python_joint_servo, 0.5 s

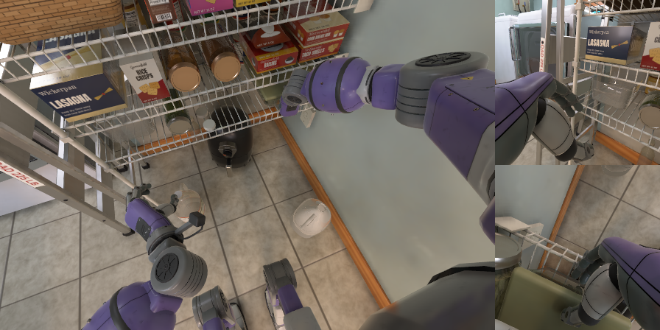R joints 97 41 -96 62 47 -39 -123, 677 -362 577, 90 -21 -38, -39 0 -92, 46, tips 15 14 125, 23 75 125, 7 75 126, -10 40 66. L joints 30 31 -55 125 -55 -85 126, 420 120 652, 68 -18 -71, -52 -80 -30, 50, tips 15 -14 124, 24 -79 125, 7 -79 126, -10 -40 66. Torso joints 263. Camera 187 -22 1125, 44 -17 -88, -35 -94 0
right.servo_j([1.697, 0.723, -1.684, 1.074, 0.828, -0.675, -2.141])
right.gripper.move(0.046)
right.move_thumb(0.015, 0.014, 0.125)
right.move_index(0.023, 0.075, 0.125)
right.move_middle(0.007, 0.075, 0.126)
right.move_ring(-0.010, 0.040, 0.066)
left.servo_j([0.522, 0.534, -0.960, 2.180, -0.962, -1.482, 2.191])
left.gripper.move(0.050)
left.move_thumb(0.015, -0.014, 0.124)
left.move_index(0.024, -0.079, 0.125)
left.move_middle(0.007, -0.079, 0.126)
left.move_ring(-0.010, -0.040, 0.066)
torso.move(0.263)

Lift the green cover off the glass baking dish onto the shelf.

right.servo_j([1.687, 0.735, -1.684, 1.096, 0.810, -0.677, -2.122])
right.gripper.move(0.032)
right.move_thumb(0.015, 0.025, 0.123)
right.move_middle(0.006, 0.076, 0.126)
left.gripper.move(0.051)
